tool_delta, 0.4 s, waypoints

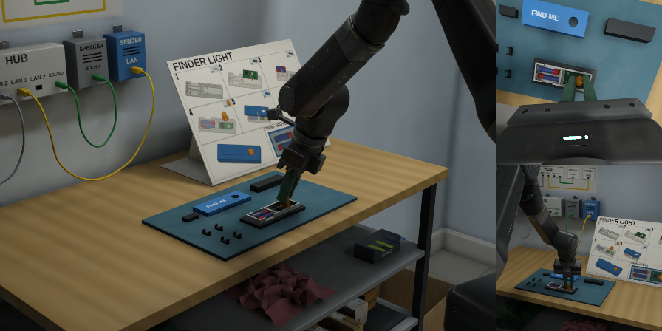R 77 558 1367, -31 94 16, 46 0 89, 15. Camera 602, 0 34 94, 100 0 0

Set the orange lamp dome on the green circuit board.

R498501505500500500497
